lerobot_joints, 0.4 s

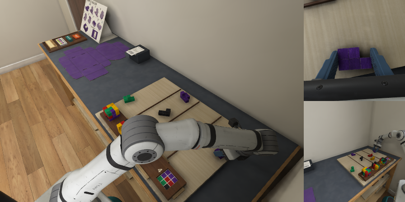R joints 43 39 74 28 80 -120, 568 -330 37, 18 46 -87, 93 -37 0, 56. Torso joints 289. Camera 88 -397 725, 54 49 -69, 62 -78 -6
{"j1.pos": 42.8, "j2.pos": 39.5, "j3.pos": 74.2, "j4.pos": 28.2, "j5.pos": 79.5, "j6.pos": -119.7, "grip.pos": 51, "t1.pos": 289.4}

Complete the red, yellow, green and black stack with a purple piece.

{"j1.pos": 41.4, "j2.pos": 37.1, "j3.pos": 72.0, "j4.pos": 25.7, "j5.pos": 81.8, "j6.pos": -116.5, "grip.pos": 42, "t1.pos": 289.4}
